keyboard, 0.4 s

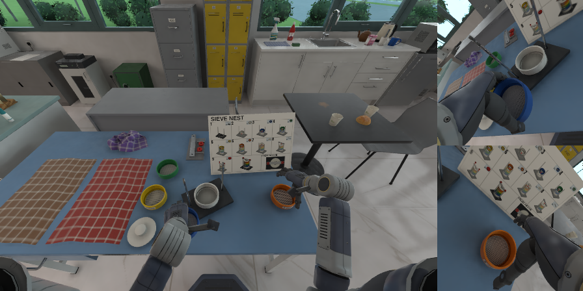R 289 612 343, 0 100 0, -21 0 98, 96, tips 15 -28 114, 21 121 114, 4 122 115, -13 123 112, -29 119 91. L -119 607 209, -1 100 0, 25 1 -97, 96, tips 15 12 122, 21 -108 122, 4 -105 126, -13 -103 122, -28 -102 103. Base. Head 0 45. Camera 1494, 0 71 71, 100 0 0

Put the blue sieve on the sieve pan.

L> d73 w9 q2 x8
